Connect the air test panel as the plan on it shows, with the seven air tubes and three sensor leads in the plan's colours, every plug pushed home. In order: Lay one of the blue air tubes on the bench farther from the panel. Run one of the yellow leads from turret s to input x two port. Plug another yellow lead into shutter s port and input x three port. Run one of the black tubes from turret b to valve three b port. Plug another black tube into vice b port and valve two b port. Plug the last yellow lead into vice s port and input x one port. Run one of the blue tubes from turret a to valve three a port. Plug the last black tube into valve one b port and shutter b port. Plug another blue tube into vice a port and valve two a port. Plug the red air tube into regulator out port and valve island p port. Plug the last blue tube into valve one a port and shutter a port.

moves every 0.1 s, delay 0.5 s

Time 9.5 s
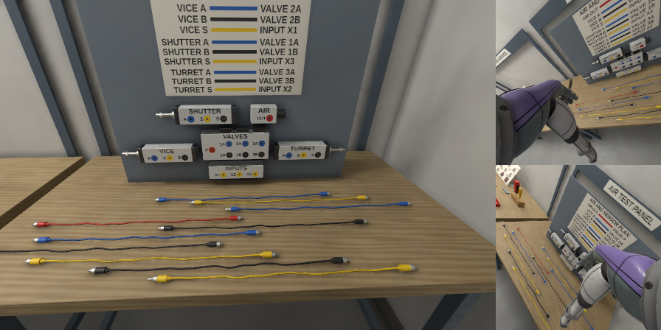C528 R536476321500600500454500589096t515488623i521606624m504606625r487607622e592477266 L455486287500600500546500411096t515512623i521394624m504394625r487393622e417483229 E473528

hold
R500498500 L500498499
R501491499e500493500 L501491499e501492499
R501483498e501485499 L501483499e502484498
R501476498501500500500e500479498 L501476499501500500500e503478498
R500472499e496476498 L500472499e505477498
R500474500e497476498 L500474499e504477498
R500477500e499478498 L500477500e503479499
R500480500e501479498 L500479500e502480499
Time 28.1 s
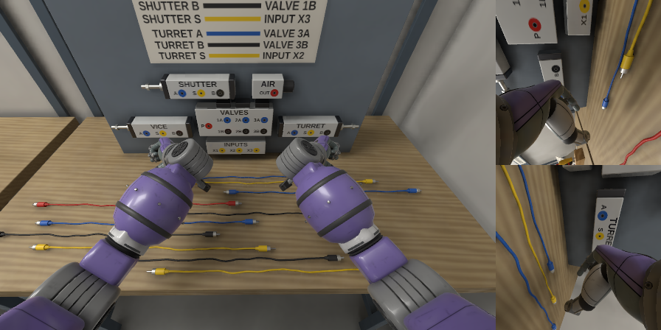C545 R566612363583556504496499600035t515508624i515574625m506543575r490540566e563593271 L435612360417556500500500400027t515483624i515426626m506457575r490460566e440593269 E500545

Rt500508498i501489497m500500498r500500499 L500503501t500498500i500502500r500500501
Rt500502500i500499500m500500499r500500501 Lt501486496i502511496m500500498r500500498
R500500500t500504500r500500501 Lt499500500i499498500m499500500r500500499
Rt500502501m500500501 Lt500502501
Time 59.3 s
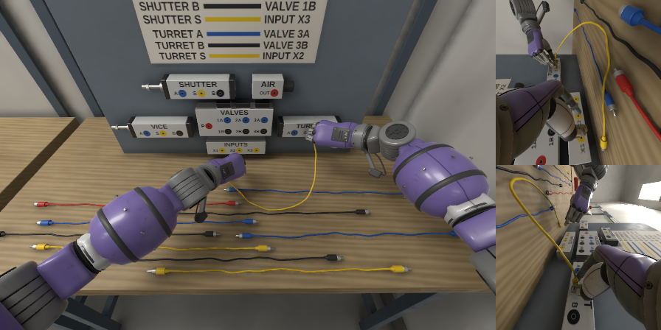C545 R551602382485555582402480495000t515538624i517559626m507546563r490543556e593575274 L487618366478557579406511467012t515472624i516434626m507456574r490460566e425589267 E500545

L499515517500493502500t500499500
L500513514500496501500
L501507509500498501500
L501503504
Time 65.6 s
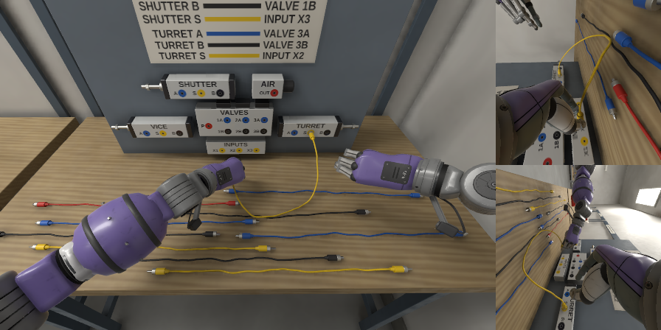C545 R558590338485555582402480496009t515530624i515564625m506543574r490540566e624558236 L489616360487556582404513475000t515462624i516440625m507455563r490457556e418587264 E500545

L500503521t501488495i502514495
L499500516t501486495i503515495
L500500509t501491497i502511497
L500500503500500501500t500494498i501508498
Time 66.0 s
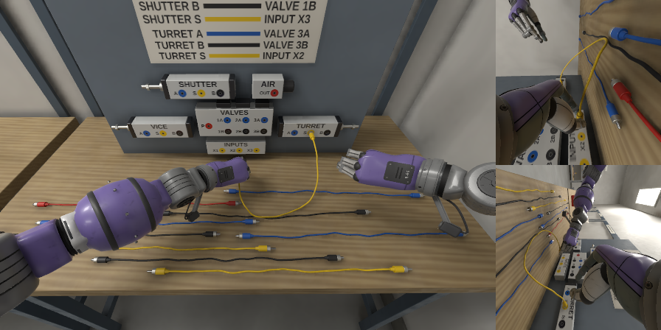C545 R560590338485555582402480496009t515530624i515564625m506543574r490540566e624557236 L496619365509555583402519497000t515462625i515439626m507455563r490457556e417576275 E500545

L500500500m500500501r500500501
hold
Lm500500502r500501501
hold
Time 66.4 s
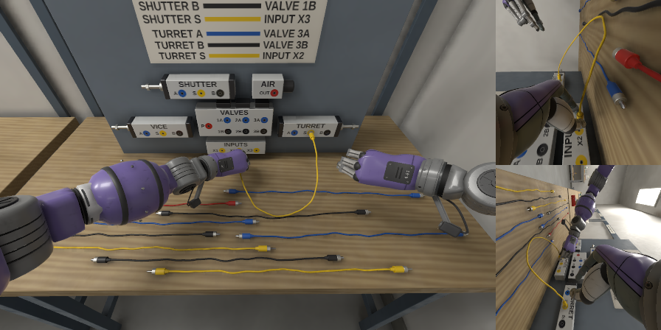C545 R560590338485555582402480496009t515530624i515564625m506543574r490540566e624557236 L495620375511555583402520499000t515462624i516439625m507455563r490457556e422568284 E500545

L498499502
L497498505
L497499506
L500500505
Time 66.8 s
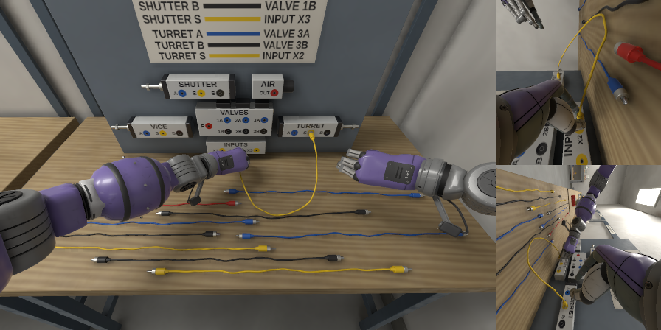C545 R560590338485555582402480496009t515530624i515564625m506543574r490540566e624557236 L495620376510555583402520499001t514463624i515439626m507455563r490457556e423568285 E500545

L500500504
L500500504
hold
L500500502
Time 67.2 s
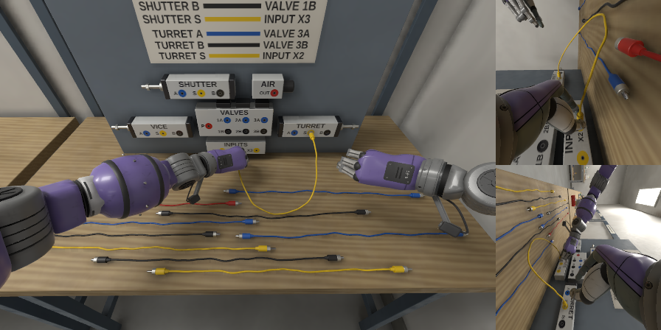C545 R560590338485555582402480496009t515530624i515564625m506543574r490540566e624557236 L494620377510555583402519499001t514463624i515439626m507455565r490458557e423566285 E500545

hold
hold
hold
hold
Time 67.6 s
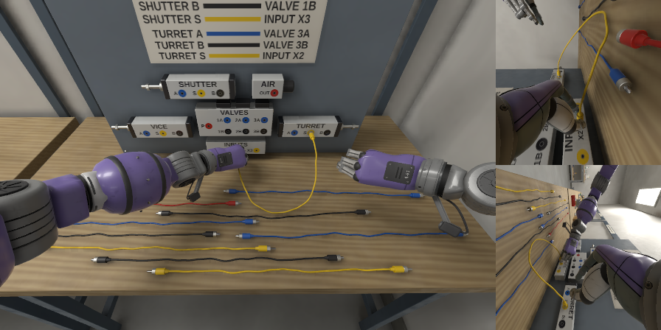C545 R560590338485555582402480496009t515530624i515564625m506543574r490540566e624557236 L494620379510555583402519499001t514463624i515439626m507455565r490458557e424565287 E500545

hold
L500499499
hold
hold
hold
